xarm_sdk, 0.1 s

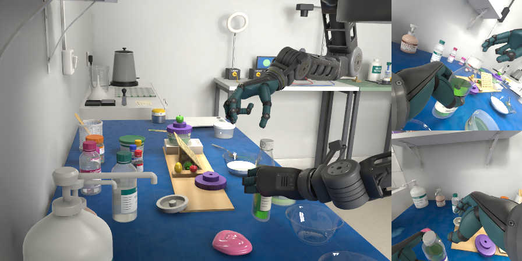R 315 -26 218, 21 59 -78, 98 -14 16, 55, tips 14 12 125, 24 82 125, 7 81 125, -10 40 66. L 289 44 89, -3 -89 -46, -99 9 -11, 33, tips 16 -23 125, 20 -71 125, 4 -71 126, -12 -70 121. Base. Camera 584 889 433, -15 -96 -25, -99 14 3
right.set_servo_cartesian([314.8, -25.8, 218.3, 168.6, -37.4, 88.7])
right.set_gripper_position(483)
right.move_thumb(14.5, 11.9, 124.8)
right.move_index(23.7, 81.8, 125.0)
right.move_middle(6.7, 81.2, 125.4)
right.move_ring(-10.1, 40.1, 65.9)
left.set_servo_cartesian([289.2, 43.8, 88.9, -166.8, -61.6, -106.7])
left.set_gripper_position(291)
left.move_thumb(16.2, -23.2, 124.7)
left.move_index(20.4, -71.2, 125.2)
left.move_middle(3.8, -71.0, 125.5)
left.move_ring(-11.8, -69.7, 120.8)
base.move(0.0, 0.0, 0.0)

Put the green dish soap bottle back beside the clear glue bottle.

right.set_servo_cartesian([283.7, -7.3, 219.6, 174.0, -42.2, 71.0])
right.set_gripper_position(484)
right.move_thumb(14.1, 11.3, 124.0)
right.move_index(23.6, 81.8, 125.2)
right.move_middle(6.9, 81.8, 125.7)
right.move_ring(-10.1, 40.1, 66.0)
left.set_servo_cartesian([288.7, 43.2, 88.3, -166.9, -61.6, -106.6])
left.set_gripper_position(160)
left.move_thumb(17.6, -58.1, 112.6)
left.move_index(20.8, -53.4, 119.9)
left.move_middle(4.4, -57.1, 120.6)
left.move_ring(-11.5, -66.3, 120.0)
base.move(-0.1, 0.0, 0.0)
